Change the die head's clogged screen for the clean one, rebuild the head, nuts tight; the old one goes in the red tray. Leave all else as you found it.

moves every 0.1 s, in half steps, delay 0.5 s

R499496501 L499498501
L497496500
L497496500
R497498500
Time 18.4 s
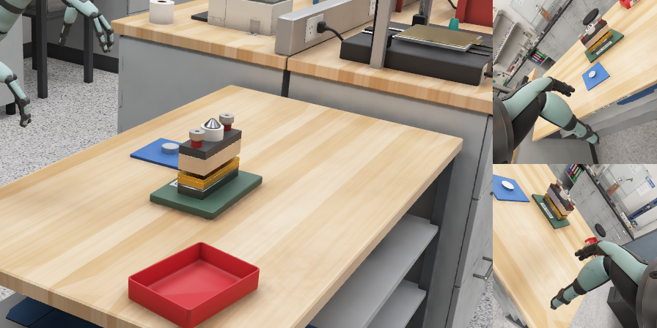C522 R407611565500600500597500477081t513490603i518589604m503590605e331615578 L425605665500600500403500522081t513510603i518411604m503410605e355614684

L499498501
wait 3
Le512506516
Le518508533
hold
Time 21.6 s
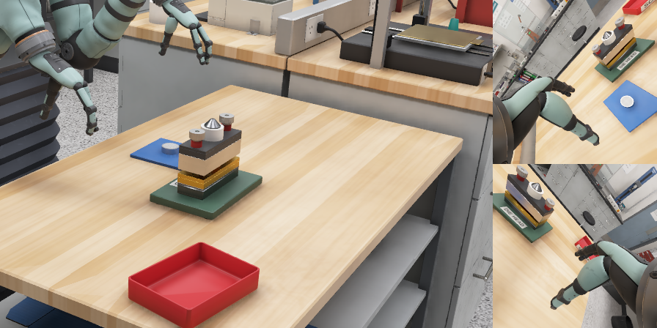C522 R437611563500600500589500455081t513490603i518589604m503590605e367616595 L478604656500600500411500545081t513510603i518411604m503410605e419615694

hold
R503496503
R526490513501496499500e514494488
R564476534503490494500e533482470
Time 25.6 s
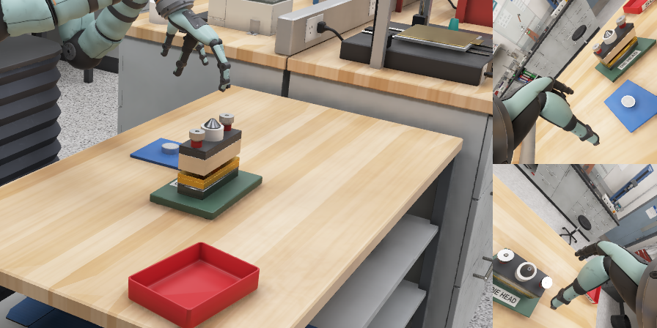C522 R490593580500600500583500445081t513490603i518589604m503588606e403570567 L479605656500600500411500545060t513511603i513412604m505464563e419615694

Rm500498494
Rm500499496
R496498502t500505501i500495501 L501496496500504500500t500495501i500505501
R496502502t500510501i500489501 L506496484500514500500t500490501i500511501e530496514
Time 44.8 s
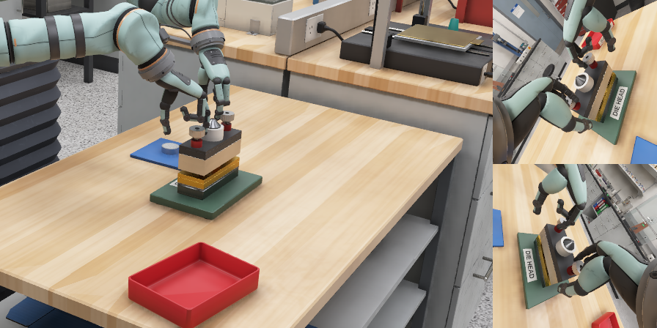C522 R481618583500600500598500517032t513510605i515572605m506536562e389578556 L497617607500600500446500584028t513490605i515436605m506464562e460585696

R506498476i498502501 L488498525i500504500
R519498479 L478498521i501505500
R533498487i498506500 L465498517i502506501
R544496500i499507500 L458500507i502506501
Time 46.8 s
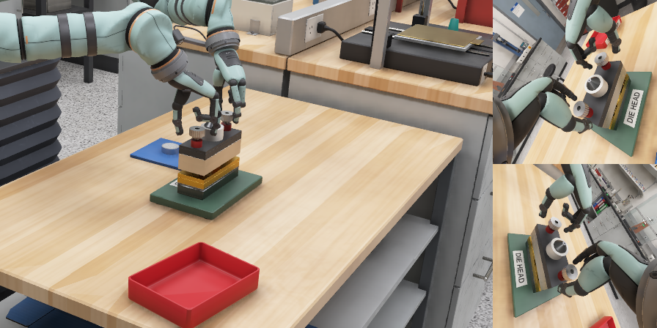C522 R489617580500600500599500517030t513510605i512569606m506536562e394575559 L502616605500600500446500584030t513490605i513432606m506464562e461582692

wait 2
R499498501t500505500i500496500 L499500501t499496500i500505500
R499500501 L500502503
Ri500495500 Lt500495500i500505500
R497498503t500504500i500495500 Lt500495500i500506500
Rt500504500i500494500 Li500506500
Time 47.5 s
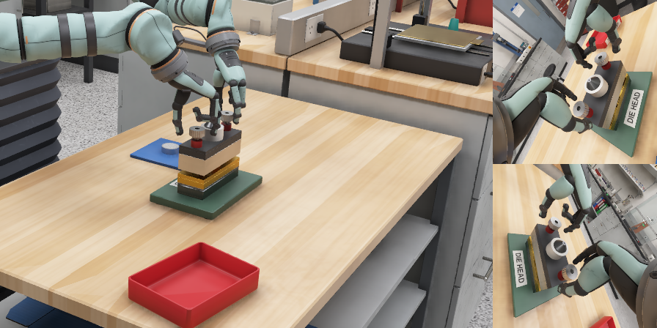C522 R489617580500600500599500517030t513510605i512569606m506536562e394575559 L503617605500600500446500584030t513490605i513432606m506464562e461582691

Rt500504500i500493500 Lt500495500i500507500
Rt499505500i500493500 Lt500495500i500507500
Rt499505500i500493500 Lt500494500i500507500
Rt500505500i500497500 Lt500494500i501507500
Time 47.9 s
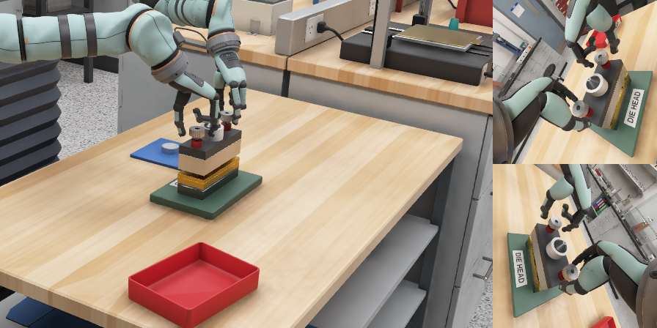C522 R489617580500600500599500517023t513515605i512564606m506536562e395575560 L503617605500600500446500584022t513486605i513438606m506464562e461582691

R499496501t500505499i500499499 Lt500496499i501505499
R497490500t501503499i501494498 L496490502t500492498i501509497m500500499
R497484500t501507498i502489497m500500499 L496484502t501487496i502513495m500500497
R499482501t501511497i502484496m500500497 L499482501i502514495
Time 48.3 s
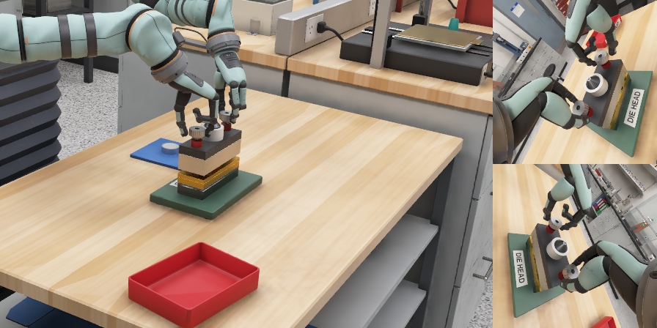C522 R489617580500600500599500517014t512520605i512557606m506536562e395575560 L503617605500600500446500584014t513481605i512445606m506464562e461582691

R497480503t500513497i502484496 L499480501m500500497
R496480502i502486496m500500497 L497480503t502487497i502512496m500500497
R496480499m500500497 L497480503
R494478492 L502478510m500500497
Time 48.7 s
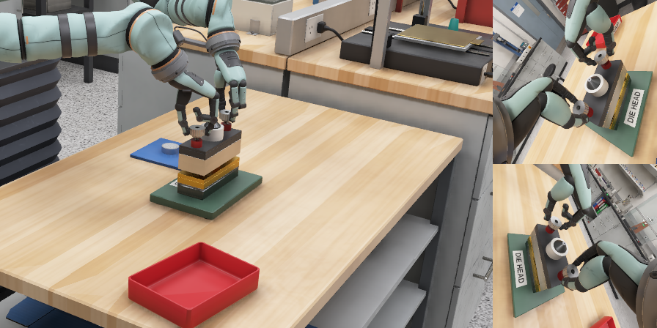C522 R489616580500600500599500517012t513522605i513556605m506536562e395575559 L503616605500600500446500584012t512480605i513446606m506464561e461582692

R488480481t501513496m500500497 L508478524
R477488460 L517486543
R466498442 L530498562m500500498
R463516434m500500498 L531516569
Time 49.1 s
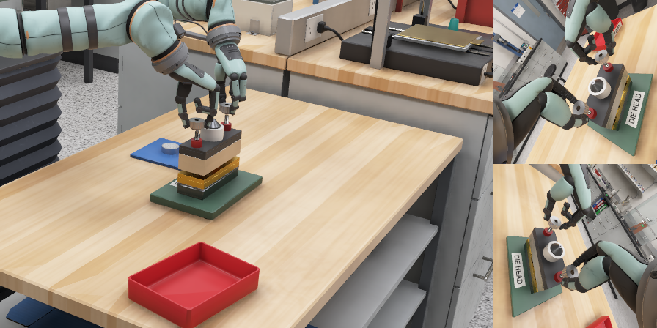C522 R489612580500600500599500517012t512521605i513554605m506536558e395573559 L503613605500600500446500584012t513480605i513447605m506464557e462580692

R465534438 L531534567
R474554454 L523556549m500499499
R485574472t502513497m500501499 L511574529
R491584489 L503582514
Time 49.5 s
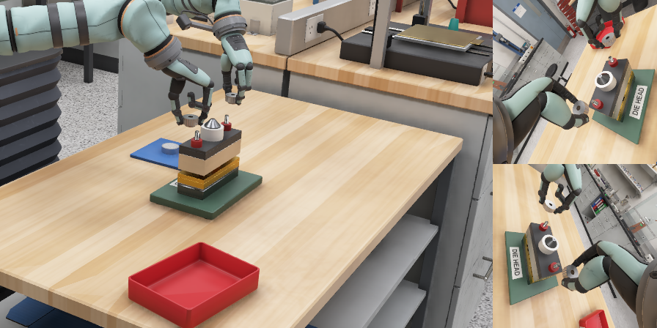C522 R485611571500600500599500517012t512521604i513554605m506536555e390573554 L507610614500600500445500584012t513480605i513447605m506464555e464581699

R496584499 L500584506
R499576501 L499576501
R497568503 L497568500
R497554503 L496556502
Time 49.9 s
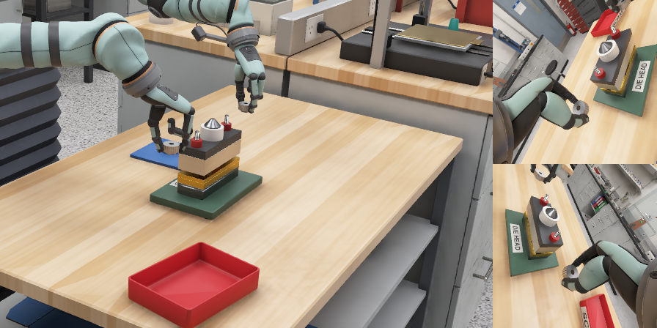C522 R479623560500600501598500517012t512521604i513554605m506537554e384578552 L512623624500600500446500584013t513480605i513447605m506463554e462586707

R497542503 L496542502
R499530501 L499530501
R499518501 L499518501
R499506501 L497506503
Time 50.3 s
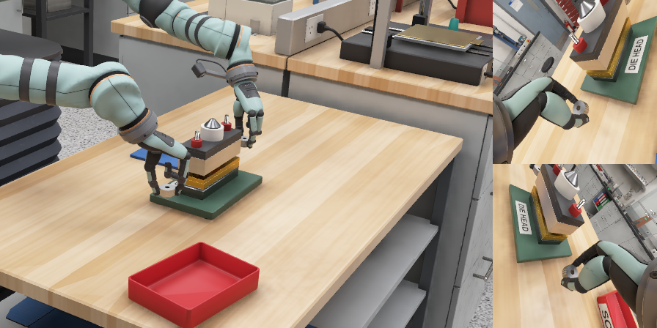C522 R479641560500600501598500517012t513521604i513554605m506537553e384585558 L513641625499600500446500584013t513480605i513447605m506463553e458591704

hold
L497496500
hold
L499496501
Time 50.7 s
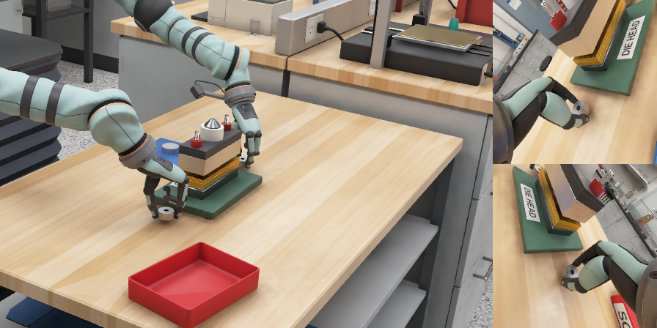C522 R479649560500600500598500517012t513521604i513554605m506537553e386588561 L513649625500600500446500584013t513480605i513447605m506463553e456592702

hold
Rt500510498i501490498 Lt501490498i501509498m500500499
R497494503t500503499i500497499 Lt500496499i500503499m500500499
Rt500499500i500501500 L499492501t500501500i500499500m500500501
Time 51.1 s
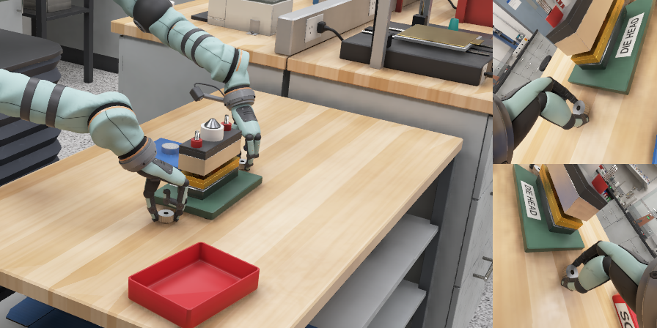C522 R479650560500600500599500517012t513521604i513554605m506537553e386588561 L513649625500600500446500584013t513480605i513447605m506463553e456593702

R497494500t500499500i500501500 Lt500502500i500499500m500500501
Rt500498500i500502500 Lt500502500i500499500
Rt500498500i500502500 L496496502t500502500i500498500
R499492501t500494500i500507500m500500501 L496494502t500505500i500493500m500500501
R497476503t500490500i500511500m500499505 L499478501t500510500i500488500m500501504
R497460503t500486500i500515500m500499506 L499460501t500514500i500484500m500501506
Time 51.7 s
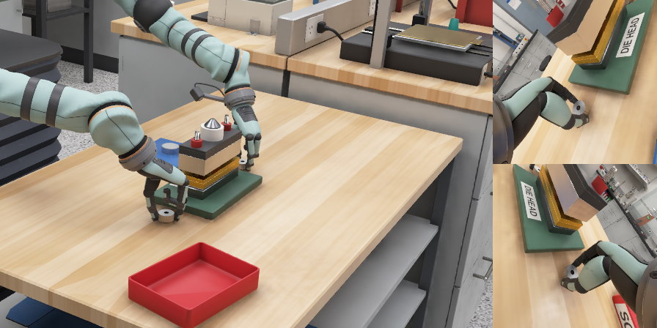C522 R479649560500600500599500517015t513520604i512556606m506537553e386588561 L513649625500600500446500584015t513481605i513445606m506463553e456592702

R497452500t500483500i500517500m500499506 L496452502t500517500i500482500m500501506
R497454500t500488500i500514500m499500505 L497454503t500512500i500486500m499500505
R497472503 L499472501t500506500
hold
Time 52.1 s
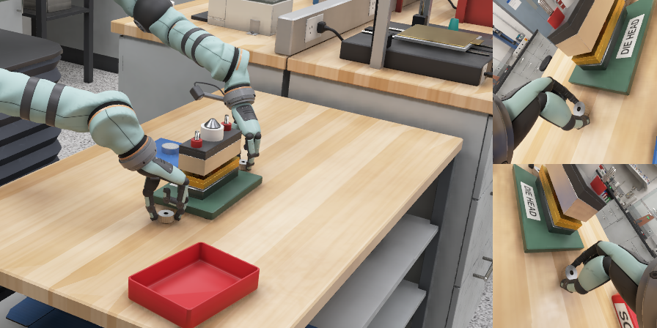C522 R479647560500600500599500517023t513514605i512562606m506537555e385587560 L513647625500600500446500584023t513487605i513439606m506463555e457592702

hold
L499496501
R497496500
Lt500501500i501499500m500500504
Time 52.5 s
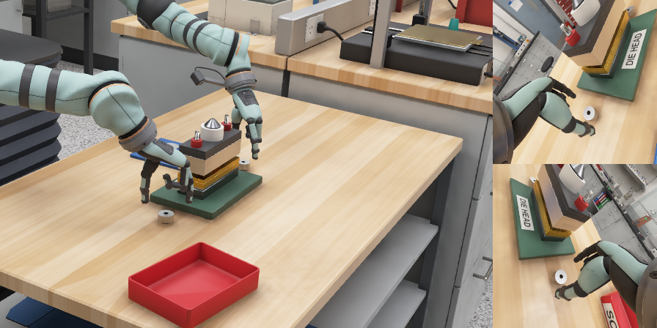C522 R479639560500600500599500517046t513499605i512579606m505536561e384584557 L513639625500600500445500584047t512502605i512421606m505464561e458591705

Lt500503500i502496500m500497519
Lt500506499i504493499m499479536
Lt500507498i504493498m498459537
Lm498451524
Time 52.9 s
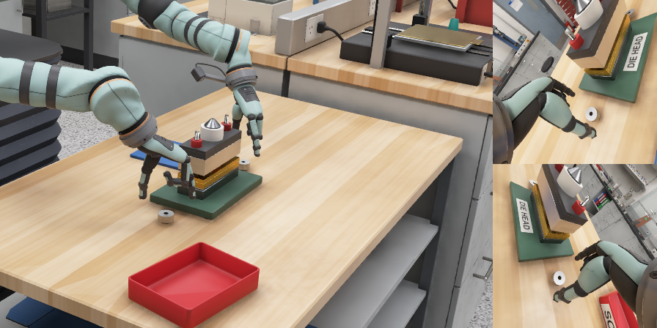C522 R479639560500600500599500517048t513498605i512581606m505536562e384584557 L513639625500600500446500584048t513502605i512419606m505464562e458591705

Lm500467508
Lm501481501
Li501497499
hold
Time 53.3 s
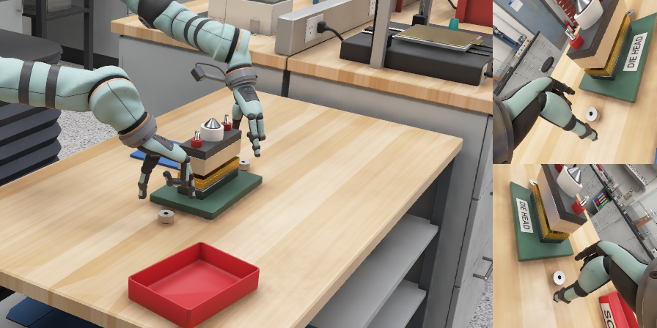C522 R479639560500600500599500517048t513498605i512581606m505536562e384584557 L513639625500600500446500584064t512507604i516413605m503447597e458591705

hold
Ri501500500m500500502
Rt500497500i502503500m500502514
Rt500494499i504506499m499516533
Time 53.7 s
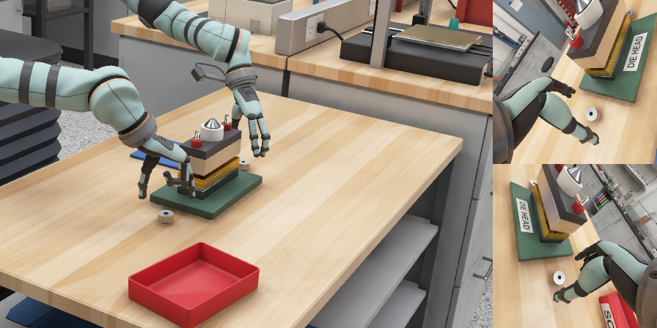C522 R479639560500600500599500517048t513498605i512581606m505536562e384584557 L513639625500600500446500584081t512510603i517414605m504411606e458591705

Rt500493499i504507499m498537540
Rt500494499i504505499m499546529
Ri502503499m500536511
Rm500523501
Rm500511499
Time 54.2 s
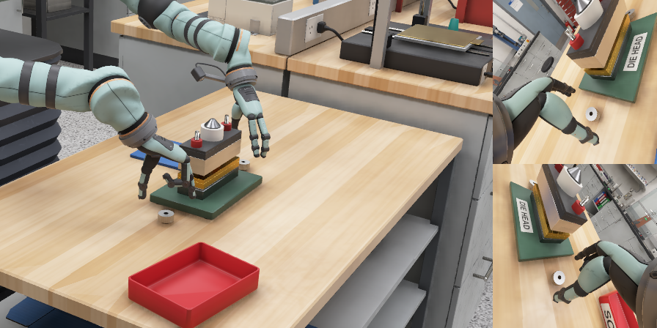C522 R479639560500600500599500517053t513495604i514585605m505538577e384584557 L513639625500600500446500584081t512510603i518413605m504410606e458591705

hold
hold
R500490503506506500500t500503501i500497501m500496500 L497490500496496504500t500491502i500503501m500503500
R500484503513512498500t500504501i500495500m500495500 L496484499490490507500i500505501m500505500
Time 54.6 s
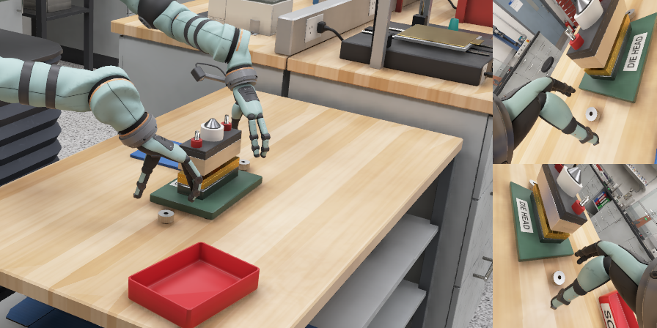C522 R479639560500600500599500517081t513490603i518588605m503584606e384584557 L513639625500600500446500584081t512510603i518413605m504410606e458591705

R499480504517518496500t500504501i500496500m500495500 L496480499488486510500i500504500
R500476506520522496500t500506501m500495500 L499476499484482515500m500504500
R502474504522524496500t500506500i500501499m500495500 L497474497482480516500i500499499m500504500
R500474506525524496500i500503498 L497474497482480516500i500497499m500504500
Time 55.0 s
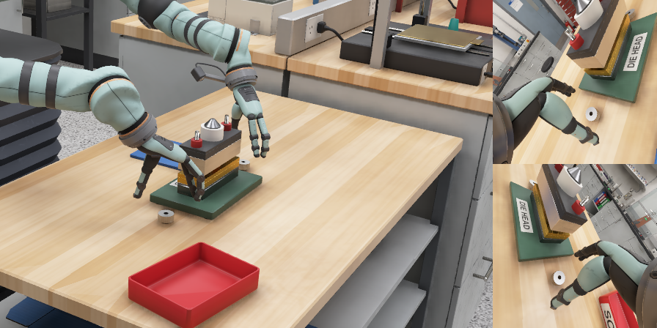C522 R479639560500600502599499515081t513490603i518587605m503589605e384584557 L513638625498600499445500583081t512509603i518413605m504411606e458591705

R500474506525524496500t500501500i500506498m500499500 L496474499482480516500i500493498m499500500
R500474506522524496500t500506501i500502499m500497500 L496474499482480516500t500495501i500496499m499500500
R499474504522524496500t499500500i500503498m500499500 L497474497481482515500t500499500i500497499m500502500e500502508
R499474504522522496500t500500499 L497474497481480515500i500499499e498502509
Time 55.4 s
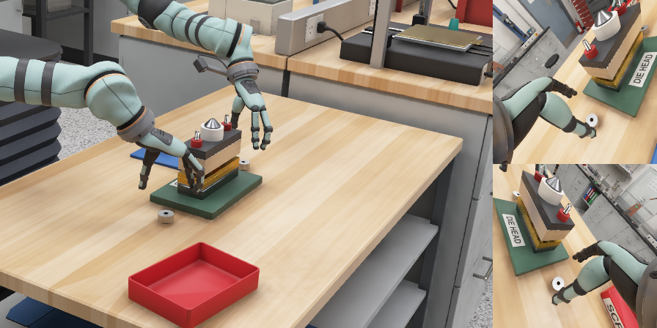C522 R480634561504599517600496499071t513497605i517579607m503582605e382585556 L512634624489598486434503575070t512502605i518421607m504416606e458592706

R500476506522522496500t500498499i501504498 L494476497482480516500t500502499i500499499
R500478508524524495500i501504498 L494478495482480516500i500497499
R502480510522524496500 L493480493482482516500
R503480511521522498500 L491480492484484515500
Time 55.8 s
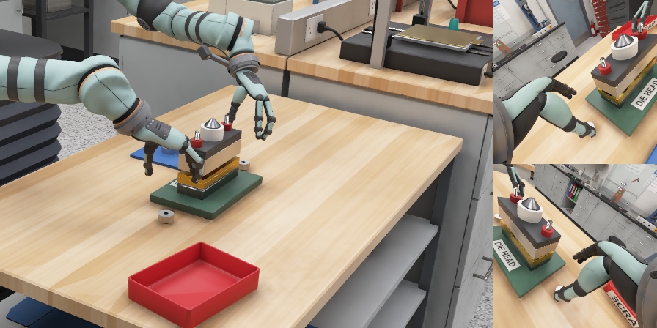C522 R481629563512594533598495480065t513501605i517579607m503579605e379586554 L511629622480594471423504564068t512499605i517419607m503418606e457593709

R508478521515516498500i500498499 L488478481489488509500t500496501i500495499m500501500
R513478531508508497500i500498499 L483478471494494503500t501500500i500494498
R513480533i500501498 L480482471t500501500i500497499
R511486529i500500498 L485486475500500500500
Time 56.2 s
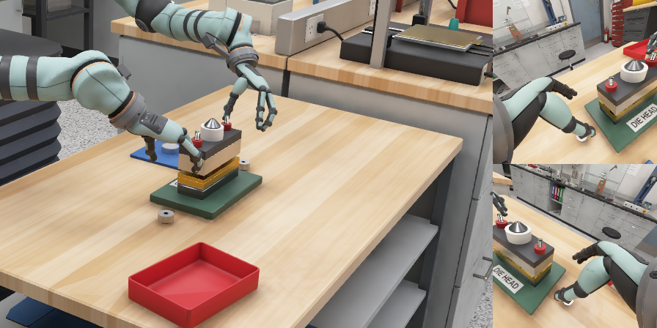C522 R481624564521586546592498462067t513499604i518579607m503579605e376587554 L510624620475586455414501551068t512501604i517421607m504420606e455595710

R508490518500500500500i500502498 L491492486t500501500
R502496507i500504498
Ri500504499
Lt500499500i501493498
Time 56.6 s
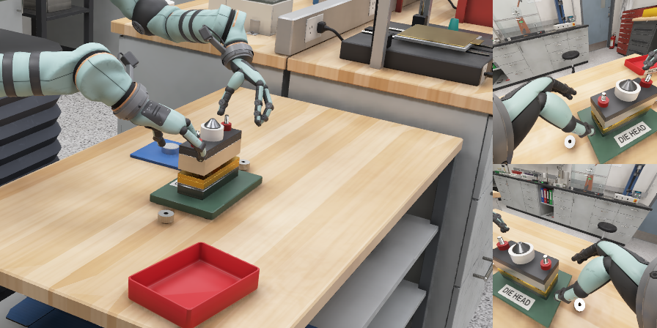C522 R484620570526582551589500454066t513499604i518576608m503579605e377588556 L507620615474582449411500546068t513500605i517418606m504421606e454595707

Lt500494501i500496499m500502500
L497496500t500489501i501500500m500504500
Lt500488501i500503501
Lt500490500
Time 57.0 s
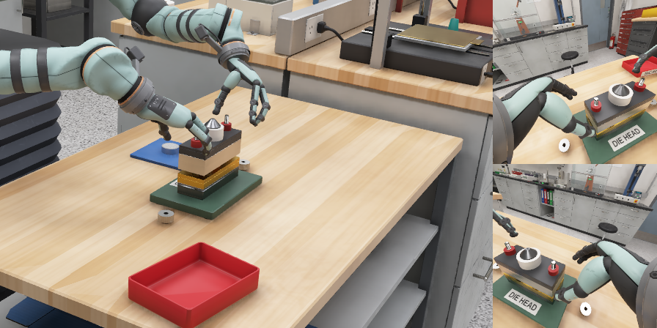C522 R486620572526582551589500454067t513499604i518579605m503579605e379588556 L506620613474582449411500546068t513501605i517421607m504421606e454595706

R499498504t500504500i500496500m500497500 L497500500t500506499i500496498m500499500
R503514514t500507500i500494500m500495500 L493514490t500504499m500504500
R508530524i500494500m500495500 L486530482t500502499i500497498m500505500
R511538526t500506500i500494500m500495500 L485538478t500499499i500502499
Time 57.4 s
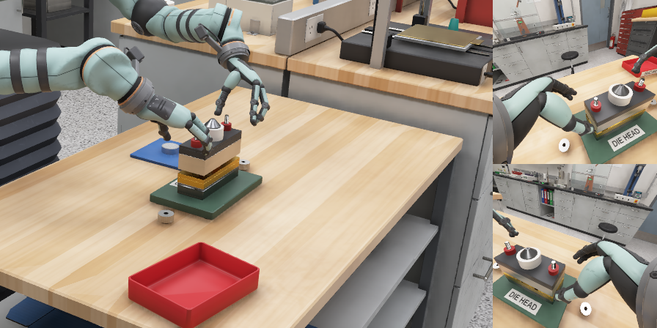C522 R485620572526582551589500454068t513499604i518580605m503579605e379588556 L506619613474582449411500546057t513492606i518421607m504424606e454595706

R513538528t500506500i500494500m500495500 L485540475t500497500i500504500m500505500
R511532524t500506500i500494500m500495500 L486534479t500501500i500505500m500505500
R508524518t500501500i500499500m500495500 L489524485i500505500m500501500
R503512511t500509500i500495500m500498500 L493512490i500505500
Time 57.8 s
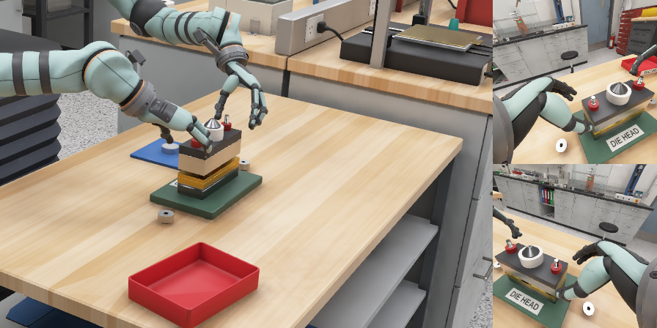C522 R487623575526582551589500455058t513505604i518574605m504575605e380590559 L505623610474582449411500546058t513493605i518418606m504427606e453596704

Rt502527496i500483498m500493499 Li500505500
Rt504542487i499473494m500487497 Li500505500
Rt505546484i499470493m500485497 L497496503i500505500
Rt505546483i499469492m500483496 Li500505500
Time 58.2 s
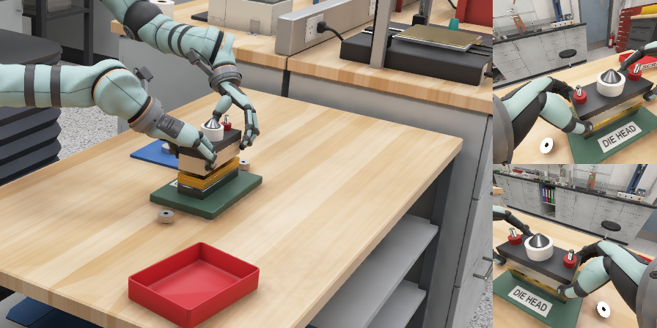C522 R489631579526582551589500455051t513507604i518571605m504571605e383593564 L503631606474582449411500546055t513494605i518424605m504429606e451598700

Rt505545483i500468491 Lt500491500i500505500m500503499
Lt502474496i500516498m500510498
Lt503459488i499527494m500515496
Lt504456485i499530492m500517496
